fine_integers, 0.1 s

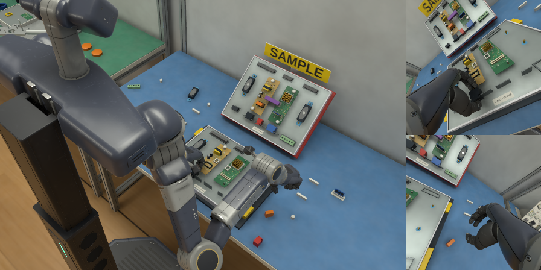R 417 -403 952, 0 0 -100, 98 -21 0, 25, tips 15 27 124, 24 67 125, 6 67 125, -10 40 66, -21 39 59. L 335 -91 854, 2 -1 -100, -100 -4 -2, 33, tips 14 -22 124, 24 -70 125, 7 -71 125, -10 -42 58, -22 -41 52. Base. Camera -307 -677 1978, 52 44 -73, 65 -76 1
41679,-40322,95248,24447,19705,45,2506,1536,2682,12438,2393,6691,12492,615,6685,12493,-983,4010,6622,-2104,3904,5933,33531,-9054,85390,-22653,21728,-317,3323,1423,-2195,12404,2376,-6953,12525,652,-7082,12489,-980,-4196,5765,-2197,-4121,5189,0,0,0

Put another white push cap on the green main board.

41692,-40304,95245,24442,19701,37,2504,1559,2673,12504,2391,6696,12490,613,6690,12490,-986,4010,6621,-2158,3907,5946,33560,-9048,85393,-22656,21727,-318,3412,1442,-2194,12408,2385,-7160,12537,650,-7106,12489,-980,-4170,6047,-2204,-4095,5465,17,3,1
